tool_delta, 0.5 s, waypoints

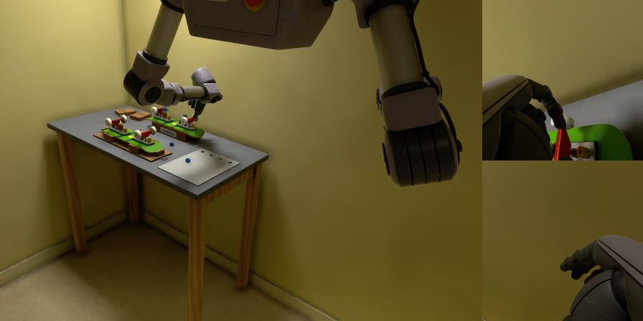R 478 343 840, 0 100 0, 57 0 82, 96, tips 15 -12 123, 26 105 124, 5 106 125, -16 106 122, -40 102 103. L -156 447 1361, -27 96 6, -3 6 -100, 17, tips 15 -24 108, 23 -69 109, 5 -43 74, -11 -41 65, -27 -38 59. Base. Camera 1348, 4 43 90, 100 -8 0

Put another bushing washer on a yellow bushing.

R500500500500500500500t500500500 L579489521521498564499t500501500i500499500m500500500r500500500l500500500 B500500500
